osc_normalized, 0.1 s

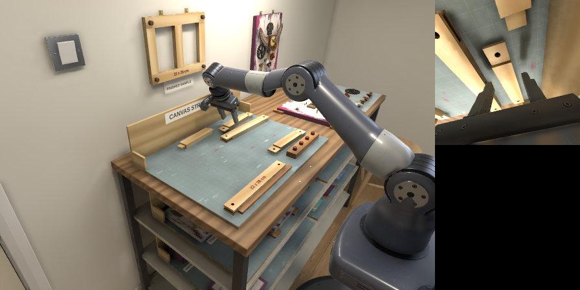R 719 -125 55, 2 -44 -90, 100 4 0, 52. Base. Camera 80 702 535, 56 -66 -50, -76 -65 1

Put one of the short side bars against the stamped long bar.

[-0.001, -0.002, -0.038, 0.000, 0.000, 0.000, 0.05, 0.000, 0.000, 0.000]
